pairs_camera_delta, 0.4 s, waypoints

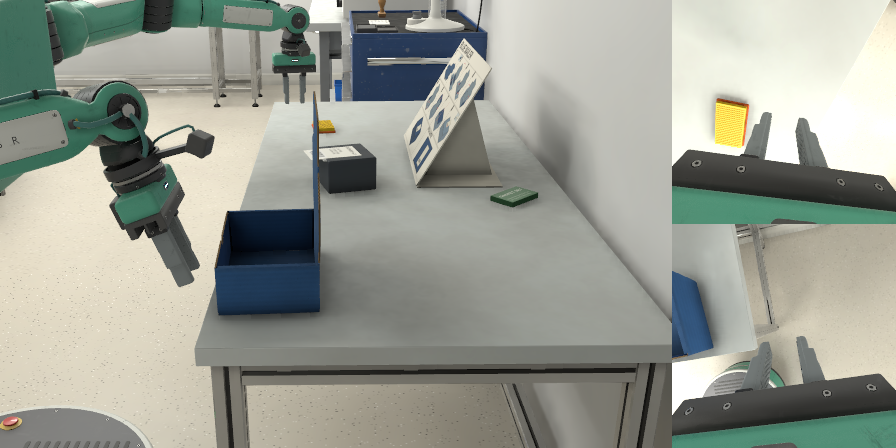R -186 55 962, 36 87 35, 0 37 -93, 30. L -111 -336 2090, 0 93 37, -98 7 -17, 30. Base. Camera 1349, -1 -93 -37

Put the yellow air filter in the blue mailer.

R: position x=+0 y=-1 z=+1 | L: position x=+0 y=+0 z=+2 | base forward=+61 left=+70 turn_left=-0.1
